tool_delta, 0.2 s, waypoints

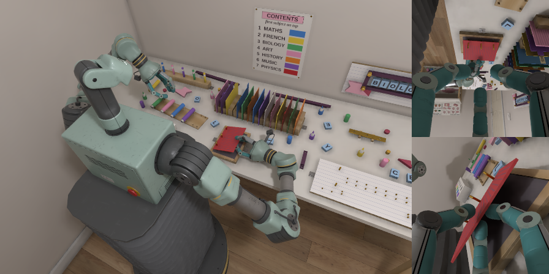R 48 938 737, -75 12 66, 13 99 -4, 15, tips 0 -16 147, 13 8 147, -13 8 146. L -233 724 858, 54 82 -21, -6 29 96, 29, tips 0 23 147, 19 -11 147, -20 -11 147. Base. Camera 996, -8 77 63, 99 10 0

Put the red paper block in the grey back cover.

R500500500500500500502t500499499i502500500m499500500 L500500500500500500501t500500500i500500500m500500500 B500500500
